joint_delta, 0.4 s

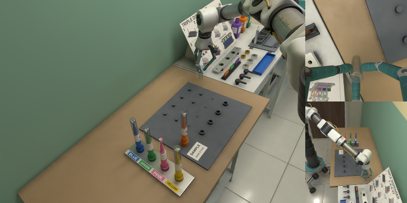R joints 74 101 -127 38 -43 56 107, 106 -933 916, 2 -11 -99, 100 -4 3, 18, tips 0 -14 198, 13 8 199, -13 8 199. Torso joints 468. Base. Camera 283 50 1610, 8 -74 -67, -99 0 -11

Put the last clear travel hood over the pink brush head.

R400616758759277523526484t500517495i479487491m521488491 B500500500
